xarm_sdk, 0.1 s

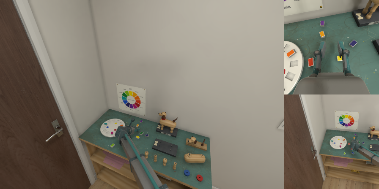R 744 566 77, 82 -12 -56, -16 -99 -2, 36. Base. Camera 38 205 894, 79 34 -51, 39 -92 0
arm.set_servo_cartesian([743.7, 565.7, 77.4, -177.6, -55.8, -11.4])
arm.set_gripper_position(321)
base.move(0.0, 0.0, 0.0)

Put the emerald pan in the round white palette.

arm.set_servo_cartesian([761.1, 527.4, 61.4, -179.0, -56.5, -18.7])
base.move(-0.1, 0.0, 0.0)
